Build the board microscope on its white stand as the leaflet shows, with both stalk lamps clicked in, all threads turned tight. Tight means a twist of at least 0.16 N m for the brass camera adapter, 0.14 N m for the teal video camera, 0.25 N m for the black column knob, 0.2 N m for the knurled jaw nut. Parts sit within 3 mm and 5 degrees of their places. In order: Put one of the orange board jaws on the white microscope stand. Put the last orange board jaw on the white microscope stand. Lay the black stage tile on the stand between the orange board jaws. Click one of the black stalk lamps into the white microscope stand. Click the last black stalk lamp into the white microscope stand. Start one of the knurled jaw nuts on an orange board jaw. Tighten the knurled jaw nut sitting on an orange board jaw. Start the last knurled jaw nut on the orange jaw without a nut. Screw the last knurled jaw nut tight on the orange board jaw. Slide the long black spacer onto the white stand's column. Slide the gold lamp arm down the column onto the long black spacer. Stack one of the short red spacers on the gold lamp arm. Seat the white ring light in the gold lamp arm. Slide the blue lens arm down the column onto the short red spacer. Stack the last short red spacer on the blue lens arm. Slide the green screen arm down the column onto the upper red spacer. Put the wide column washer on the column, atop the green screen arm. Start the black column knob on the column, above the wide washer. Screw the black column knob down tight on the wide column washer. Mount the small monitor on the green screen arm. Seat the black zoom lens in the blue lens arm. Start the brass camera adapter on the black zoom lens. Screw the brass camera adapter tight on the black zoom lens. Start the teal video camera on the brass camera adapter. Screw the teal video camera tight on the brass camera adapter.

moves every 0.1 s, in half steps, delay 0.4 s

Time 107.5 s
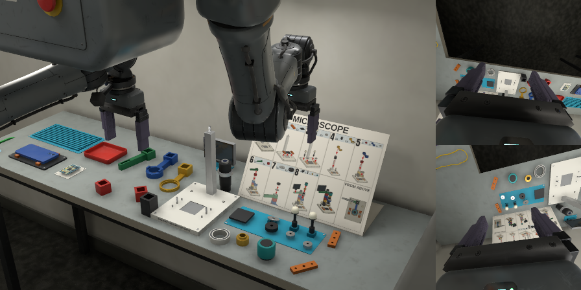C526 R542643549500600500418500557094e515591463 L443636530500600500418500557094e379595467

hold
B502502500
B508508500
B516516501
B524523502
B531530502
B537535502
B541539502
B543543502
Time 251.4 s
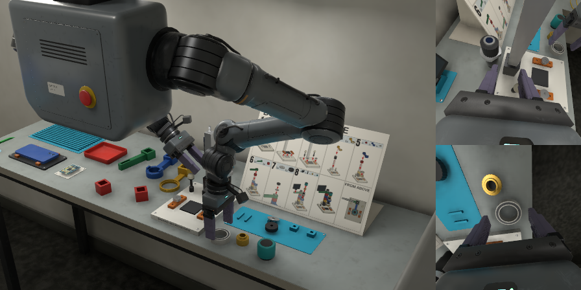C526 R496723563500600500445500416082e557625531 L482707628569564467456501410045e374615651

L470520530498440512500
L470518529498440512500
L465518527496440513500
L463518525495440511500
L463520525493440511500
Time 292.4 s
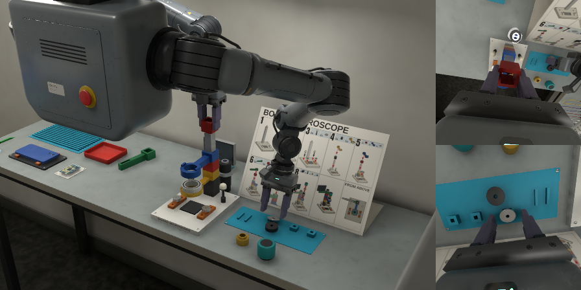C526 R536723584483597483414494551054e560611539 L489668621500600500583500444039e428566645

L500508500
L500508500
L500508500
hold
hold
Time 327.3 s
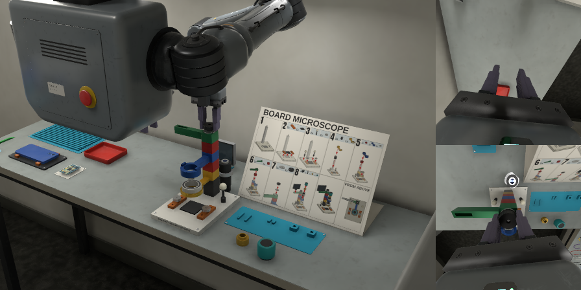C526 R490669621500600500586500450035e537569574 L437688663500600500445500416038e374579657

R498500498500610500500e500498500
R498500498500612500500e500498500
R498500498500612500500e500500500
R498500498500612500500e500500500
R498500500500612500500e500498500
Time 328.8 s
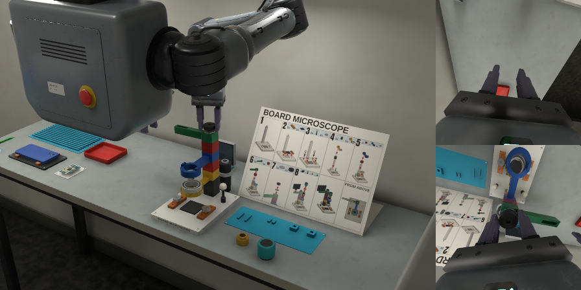C526 R489669620500600500401500513047e538574573 L437688663500600500445500416038e375579657

R500500502500388500500
R500498500500388500500e486468502
R500500500500388500500
R500500500500386500500e482468503
R500500500500386500500
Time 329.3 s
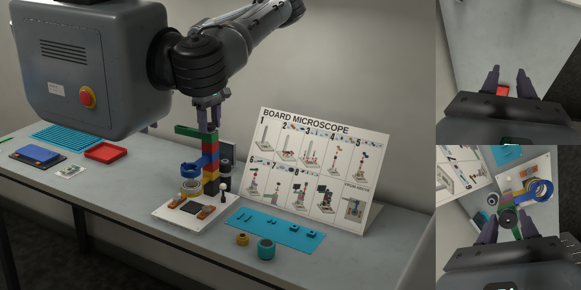C526 R489669621500600500448500414047e535565574 L437688663500600500445500416038e374579657

R500500500500388500500e478466501
R500500502500388500500
R500498502500388500500
R500498500500388500500
R500500500500388500500e484480500
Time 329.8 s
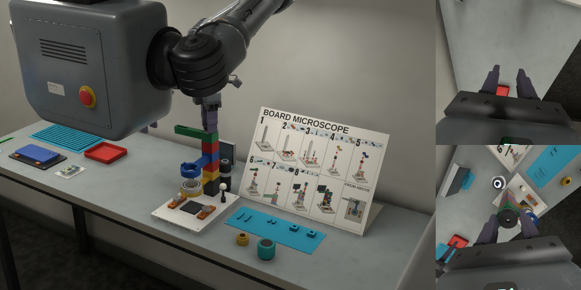C526 R489669621500600500542500409047e531558574 L437688663500600500445500416038e375579657

R500500500500388500500e496496501
R500500500500388500500e500500500
R500500500500386500500e500502500
R498500498500386500500e500500500
R498500498500388500500e498498500
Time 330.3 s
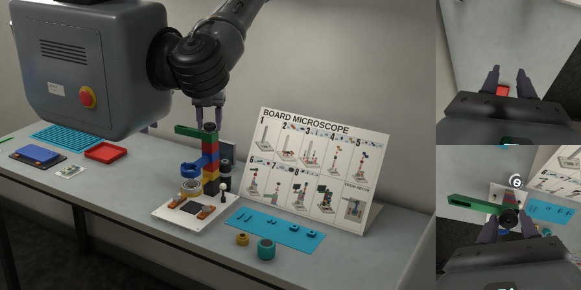C526 R489669621500600500600500506047e525551575 L437688663500600500445500416038e374579657

R500500500500388500500e500500500
R502500500500388500500e498498500
R500500500500388500500e498496500
R500500500500388500477e502502500
R500500500500388500500
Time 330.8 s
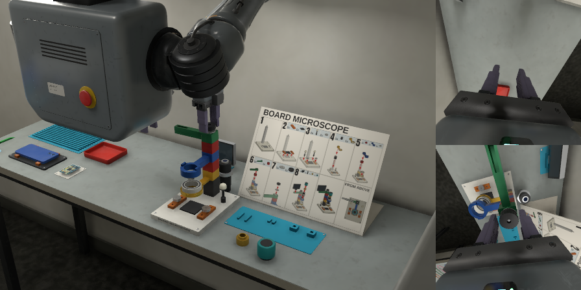C526 R489669621500600500551500586047e525551575 L437688663500600500445500416038e374579657

R500500498500394500500
R500500500500434500500
R500500500
hold
hold
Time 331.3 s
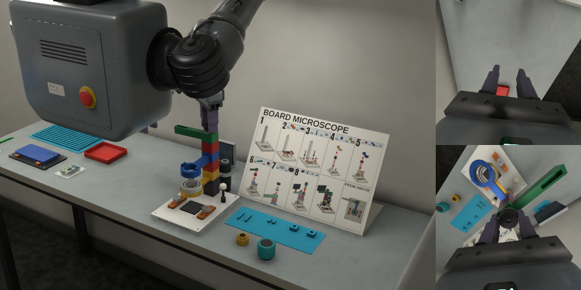C526 R489669621500600500448500586036e524550575 L437688663500600500445500416038e374579657

R500500500500500500500
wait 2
R500500500500548500500
R500500500500596500500
R500500500500610500500
R500500500500610500500
R500500500500612500500
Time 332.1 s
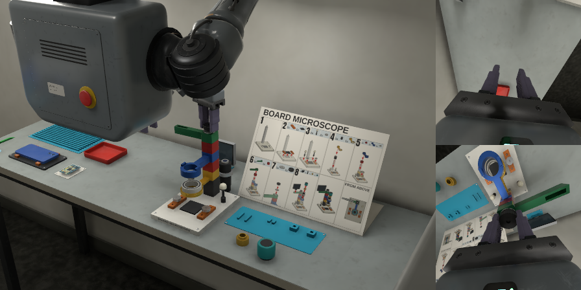C526 R489669620500600500437500578035e522547575 L437688663500600500445500416038e374579657

R500500500500612500500
R500500500500612500500
R500500500500612500500
R500500500500610500500
R500500500500612500500
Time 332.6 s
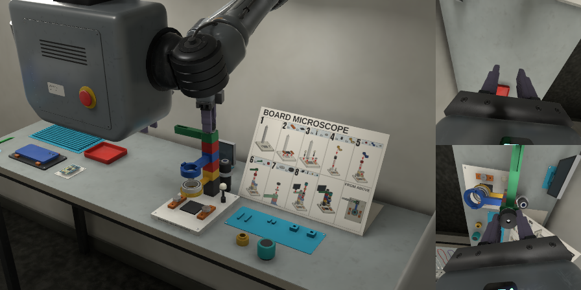C526 R489669621500600500537500593035e529556575 L437688663500600500445500416038e374579657

R500500498500612500500e512526498
R500500498500612500500
R500500498500610500500
R500500498500610500500e510520497
R500500498500612500500e500502500
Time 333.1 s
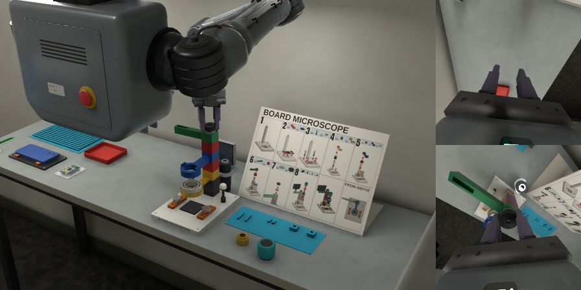C526 R489669621500600500600500501035e536567574 L437688663500600500445500416038e374579657

R500500498500612500500
R498500498500612500500e500500500
R498500498500612500500e500498500
R498500498500610500500e498494500
R498500498500610500500e500500500
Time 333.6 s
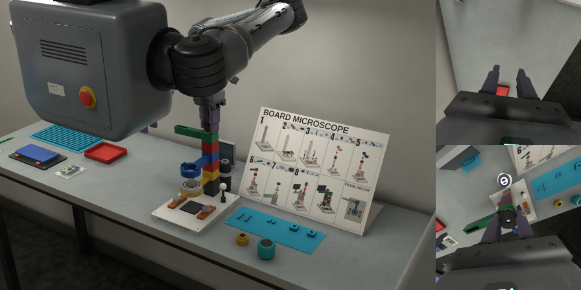C526 R490669621500600500557500418035e537571573 L437688663500600500445500416038e374579657

R498500498500612500500e500500500
R498500498500612500500e500504500
R498500500500612500500e500500500
R498500500500612500500e500498500
R498500500500612500500
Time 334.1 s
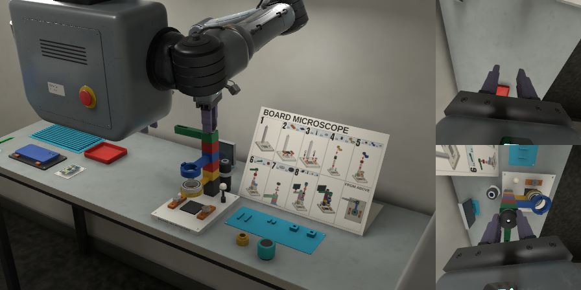C526 R490669621500600500456500410035e538571573 L437688663500600500445500416038e375579657

R498500500500606500512e496504503
R498500500500570500500
hold
R500500500500464500500e496486501
R502500500500412500500
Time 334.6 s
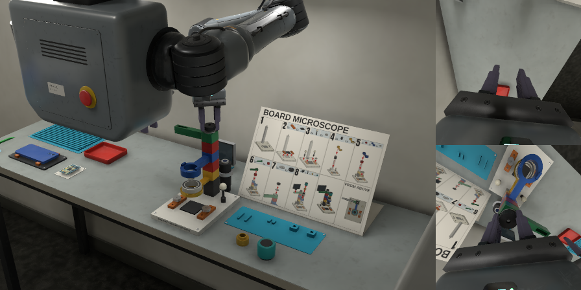C526 R489669620500600500400500496035e538573573 L437688663500600500445500416038e374579657

R502500500500392498500
R500500500500388500500e482464504
R500500502500386500500
R502500502500386500500
R500500500500388500500
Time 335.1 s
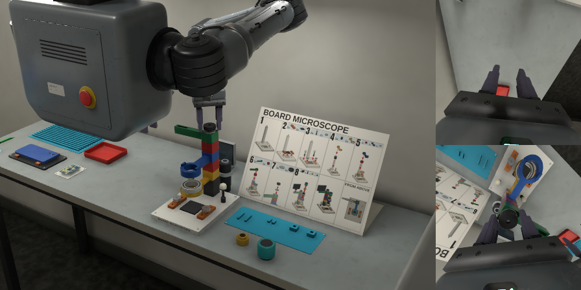C526 R489669620500600500407500464047e537568574 L437688663500600500445500416038e374579657

R500498500500388500500e478466503
R500500500500386500500
R500500500500388500500
R500500500500388500500e476468501
R500500500500388500500
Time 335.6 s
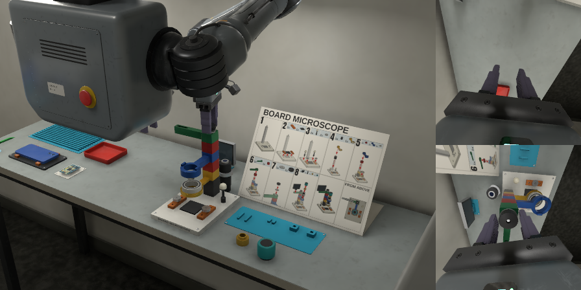C526 R489669621500600500478500402047e533561574 L437688663500600500445500416038e374579657

R498500500500388500500e486480500
R498500500500388500500e494492501
R500500502500388500500e498498500
R500500502500388500500e500500500
R500500500500386500500e498498500
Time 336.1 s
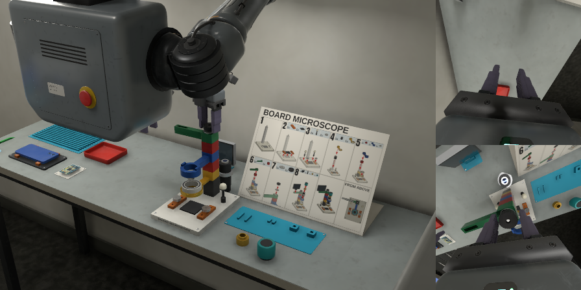C526 R489669621500600500576500435047e526552575 L437688663500600500445500416038e374579657

R500498500500386500500e500500500
R500500500500388500500e500500500
R500500498500388500500e498494498
R500500498500388500500e500500500
R500500500498388500500e498500500
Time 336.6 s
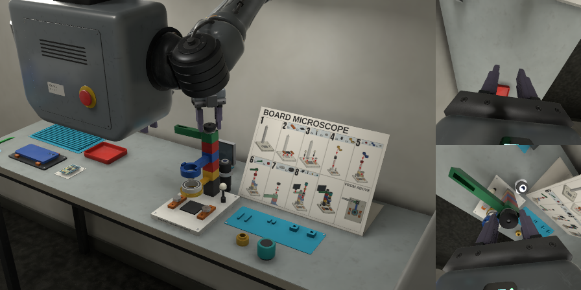C526 R489669621500600500588500548047e525551575 L437688663500600500445500416038e374579657

R500500500500388500500e498498500
R500500500500386500477e504502499
R500500500500386500500
R500500500500396500500
R498500498500436500500
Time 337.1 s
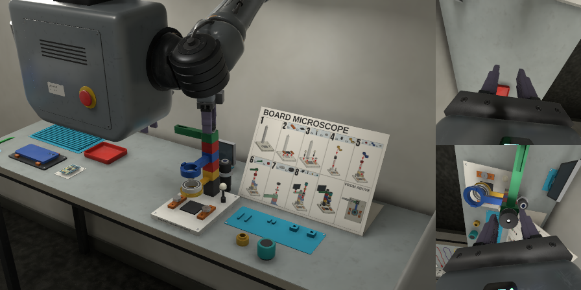C526 R489669621500600500510500599047e525551575 L437688663500600500445500416038e374579657

R500500500500478500500
hold
hold
hold
hold
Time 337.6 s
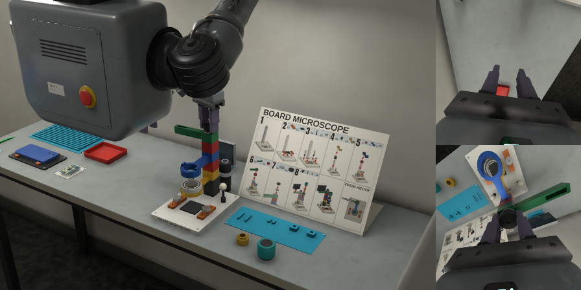C526 R489669620500600500433500575035e522548575 L437688663500600500445500416038e374579657

R500500500500548500500
R500500500500596500500
R500500500500610500500
R500500500500612500500
R500500500500612500500
R500500500500610502500
R500500500500612502500
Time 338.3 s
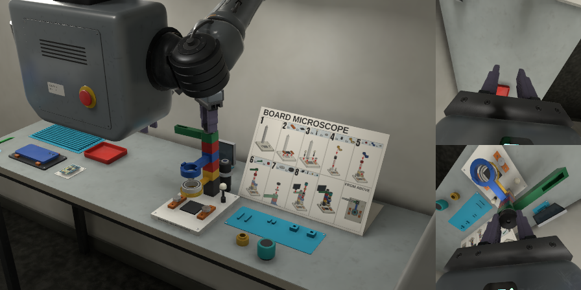C526 R489669621501600500464500593035e525551575 L437688663500600500445500416038e375579657

R500500500500612500500
R500500500500612500500
R500500498500610500500e518526496
R500500498500612500500
R500500498500612500500
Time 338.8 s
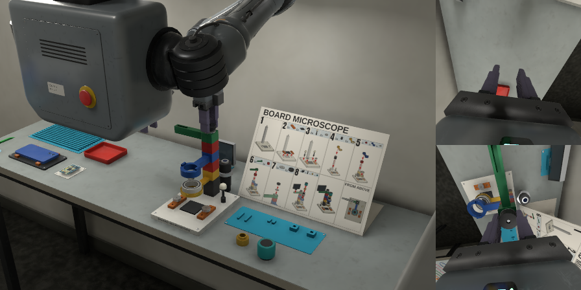C526 R489669621500600500573500569035e533562574 L437688663500600500445500416038e374579657

R500500498500610500500
R500500498500610500500e510522497
R500500498500612500500e500502500
R498500498500612500500e500502500
R498500498500610500500e498496500
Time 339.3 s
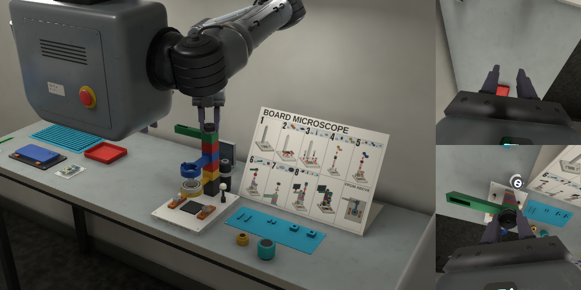C526 R489669621500600500595500469035e537571573 L437688663500600500445500416038e374579657

R498500498500612500500e500500500
R498500498500612500500e500498500
R498500498500612500500e500502500
R498500498500612500500e500500500
R498500498500612500500e500500500
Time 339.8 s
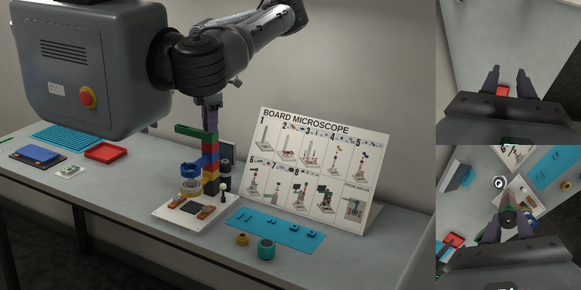C526 R490669621500600500529500404035e538571573 L437688663500600500445500416038e374579657

R498500500500610500500e494494503
R498500500500610500500e496502503
R498500500500612500500
R498500500500606500512e502504500
R498500500500572500500e494490503
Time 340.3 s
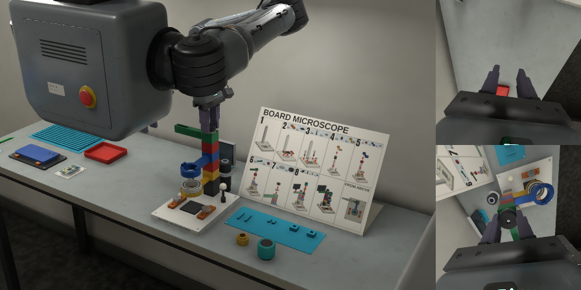C526 R490670620500600500429500430035e538572573 L437688663500600500445500416038e374579657

hold
R500500500500464500500
R500500500500412500500e492474501
R500500500500390500500
R502500500500388500500
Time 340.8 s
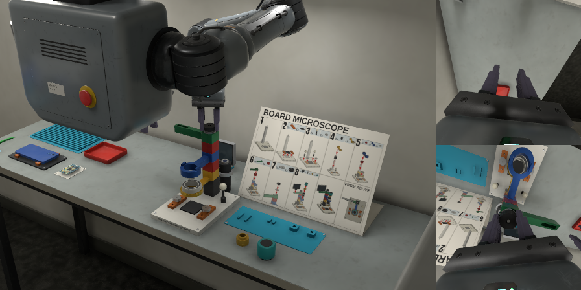C526 R489670620500600500401500517039e538572573 L437688663500600500445500416038e375579657

R502500500500388500500e486466502
R500500502500386500500
R500500502500386500500
R500500500500388500500e480468503
R500498500500388500500
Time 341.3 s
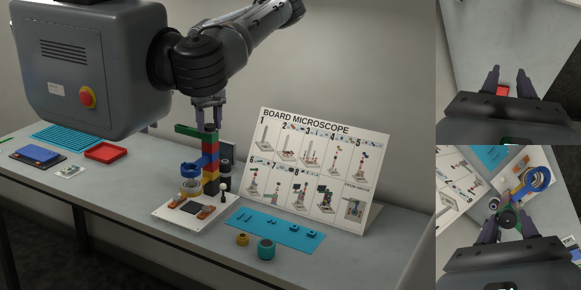C526 R489670620500600500417500444047e536567574 L437688663500600500445500416038e374579657

R500498500500388500500
R500500502500388500500e474468502
R500500500500388500500
R498500500500388500500e486484502
R500500500500388500500e494492501
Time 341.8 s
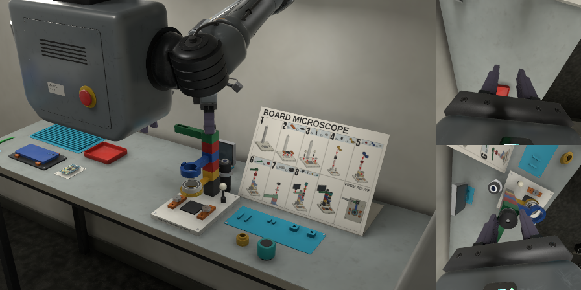C526 R489670621500600500511500401047e530557575 L437688663500600500445500416038e375579657

R500500500500388500500e496496501
R500500500500388500500e502502500
R498500500500388500500e498498500
R500500500500388500500e498498500
R500500500500386500500e504502499
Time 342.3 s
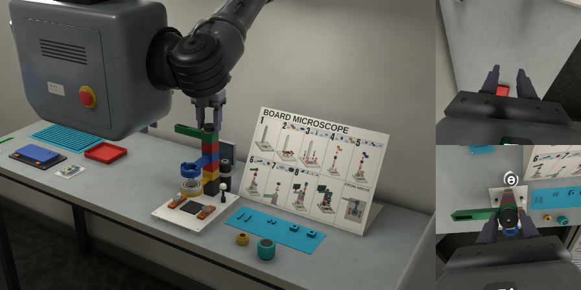C526 R489670621500600500596500473047e525551575 L437688663500600500445500416038e375579657

R500500500500386500500
R500500500500388500500e498498500
R498500500500388500500e506506499
R500500498500388500500e500502500
R502500500500388500477e500496498
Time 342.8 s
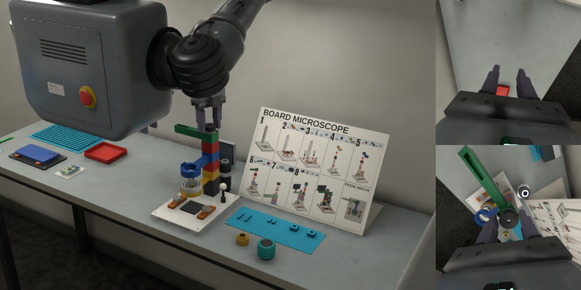C526 R489670621500600500568500573047e524551575 L437688663500600500445500416038e375579657

R500500500500386500500
R500500500500394500500
R500500500498436500500
hold
R500500500500498500500
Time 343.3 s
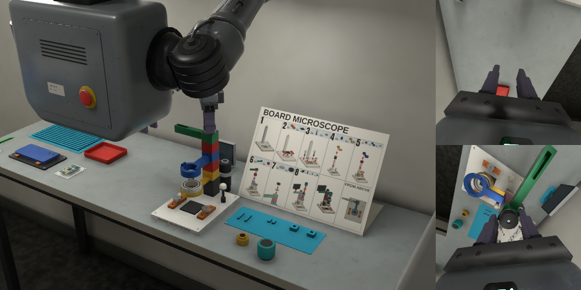C526 R489670621500600500478500598047e525551575 L437688663500600500445500416038e374579657

hold
hold
hold
R500500500500548500500
R500500500500594500500
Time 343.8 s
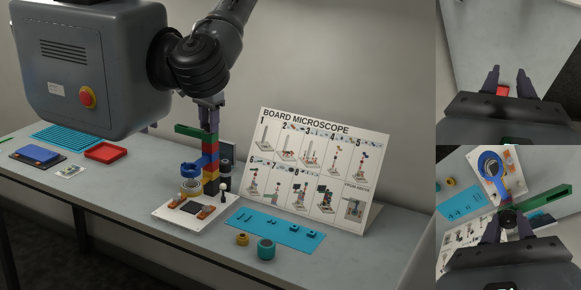C526 R489670620500600500433500575036e521548575 L437688663500600500445500416038e374579657

R500500500500610500500
R500500500500612500500
R500500500500610500500
R500500500500612500500
R500500500500612500500
R500500500500612500500
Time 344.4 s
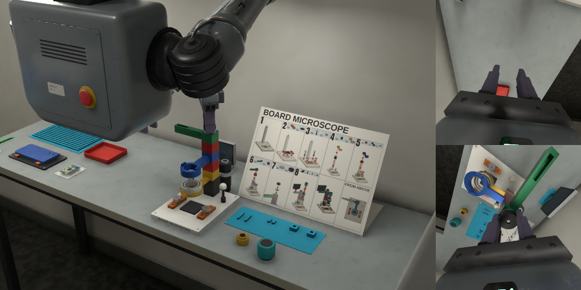C526 R489670621500600500506500600035e528554575 L437688663500600500445500416038e374579657

R500500498500612500500
R500500498500612500500
R500500498500612500500e512528498
R500500498500608500500
R500500498500588500500
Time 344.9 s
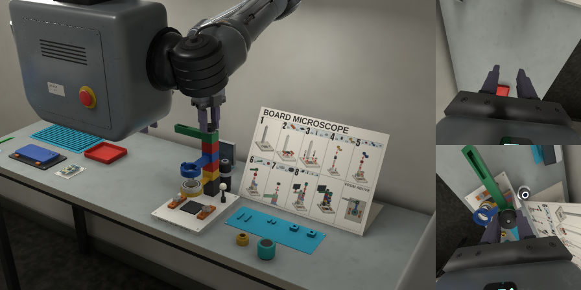C526 R489670621500600500585500552034e533562574 L437688663500600500445500416038e374579657

R498500498500568500500
R498500498500560500500
R498500498500558500500
R498500498500558500500e498492500
R498500498500558500500e496482501
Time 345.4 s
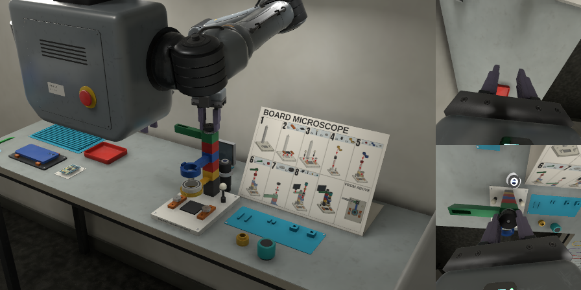C526 R490670621500600500590500457034e537571573 L437688663500600500445500416038e374579657

R498500498500558500500
R498500498500558500500
R498500498500558500500e500498500
R498500498498558500500e492484503
R498500498498558500500
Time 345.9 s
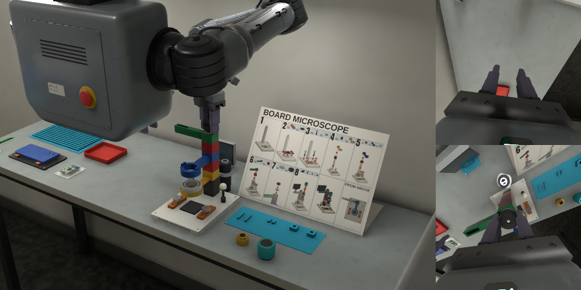C526 R490670621500600500559500419034e538571573 L437688663500600500445500416038e374579657

R498500500500560500500
R500500500500486500500
R502500500
hold
hold
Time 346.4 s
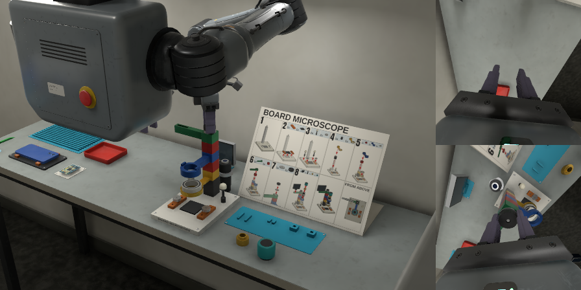C526 R489670621500600500510500401037e537571573 L436688663500600500445500416038e374579657

hold
R502500500500534500500
R502500500500562500500
R502500500500544500500
R502500500500516500500
hold
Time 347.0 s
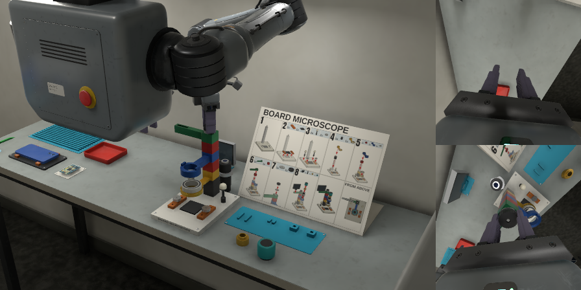C526 R489670621500600500512500401037e538572573 L436688663500600500445500416038e374579657

hold
R500500500500504500510
hold
hold
hold
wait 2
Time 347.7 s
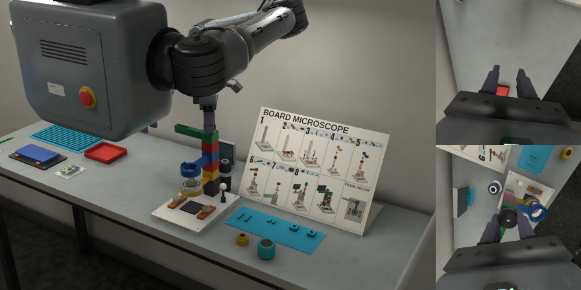C526 R489670621500600500494500400037e538574573 L437688663500600500445500416038e374579657

R500492500e494478501 L512502502
R500476498e492458499 L535506505
R512468500500496500500e501458492 L564510507
R531474502500490500500 L589516512
R546490498500482500515 L603518516
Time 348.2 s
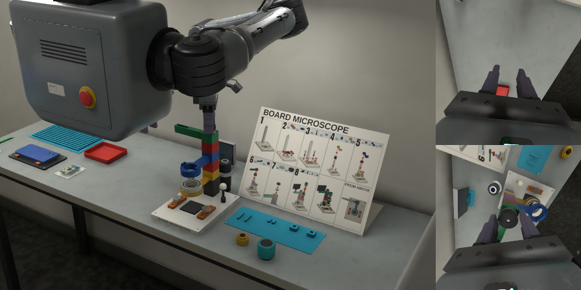C526 R489669621500600500492500400047e538572573 L437688664500600500445500416038e376579657

R557510490500474500500 L607518515
R562530481500464500500 L607518513
R566544468500454500500 L607518513
R571554458500448500500e541508462 L605518515
R574560453500444500500 L599518514
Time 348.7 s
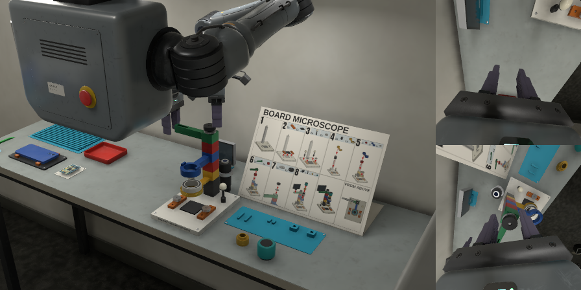C526 R499665620500600500506500400047e542565568 L462692667500600500445500416038e400584657

R574560453500444500500 L587516512
R572558453500444500500 L570512512
R559546463500454500500e533526463 L546510510
R541532476500468498500e524526472 L523510507
R522518487500482498500 L509508505
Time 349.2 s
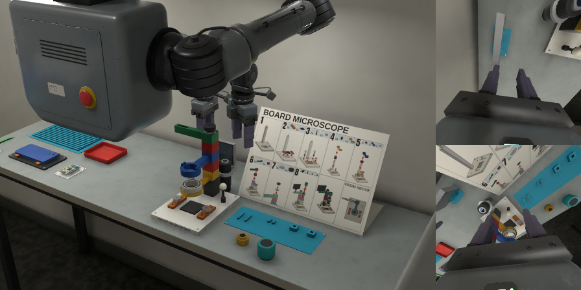C526 R518680608500600500553500415062e553569558 L490697670500600499445499417038e429592645

R507506495
hold
hold
hold
L500512502
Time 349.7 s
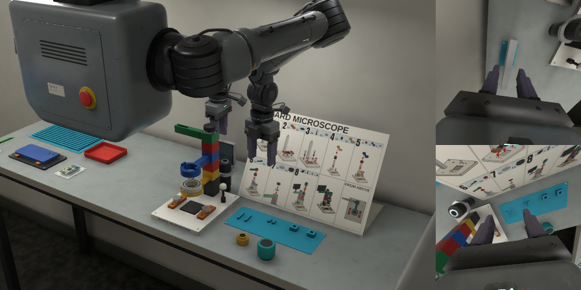C526 R528688602501600500573499432062e558573552 L496700671500600500445500416038e438597638

L500524502500502500500
L500532500
L500534500
L500528500
L500518500
hold
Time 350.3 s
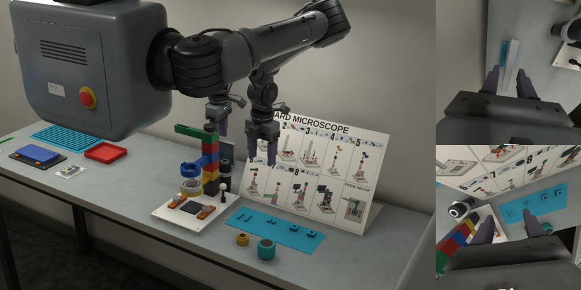C526 R528688602501600500573499432062e558573552 L496703672500600500444500417038e440600636

L500502502
L500500500500500500469
hold
L500500500
hold
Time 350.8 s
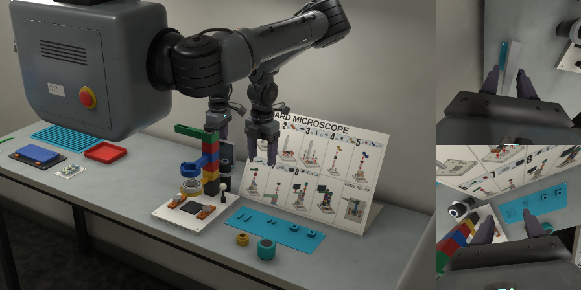C526 R528688602501600500573499432062e558573552 L496708672500600500444500417038e442604633

hold
hold
hold
hold
hold
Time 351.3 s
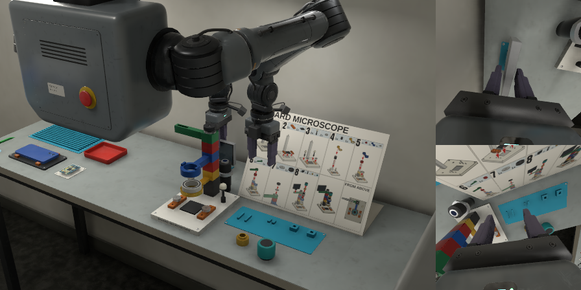C526 R528688602501600500573499432062e558573552 L496708672500600500444500417023e442604633

hold
L500486500
L500470500
L495452497
L490440489
L476428473
L466420456
